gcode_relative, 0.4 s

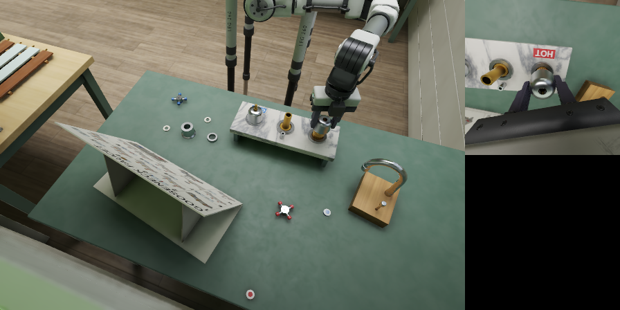R 583 301 138, 1 0 -100, -30 95 0, 47. Base. Camera 1125 220 719, -51 -19 -84, -34 94 0

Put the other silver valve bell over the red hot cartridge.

G91 G1 X0.2 Y0.6 Z-9.4 A0.0 B0.0 C0.0 S37.0
